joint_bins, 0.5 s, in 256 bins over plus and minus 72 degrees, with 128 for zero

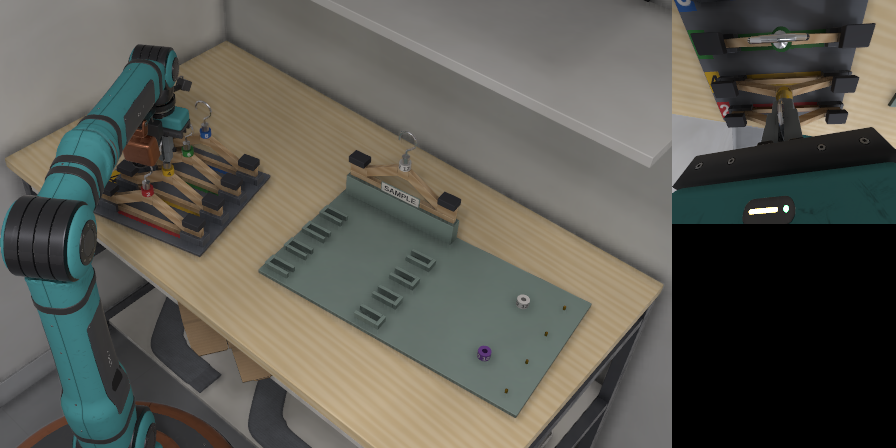R joints -21 -8 109 0 78 -170, 541 181 148, 0 0 -100, 18 -98 0, 4. Camera -613 -798 1376, 65 32 -69, 46 -89 3

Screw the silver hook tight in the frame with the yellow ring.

128 128 128 128 128 157 0
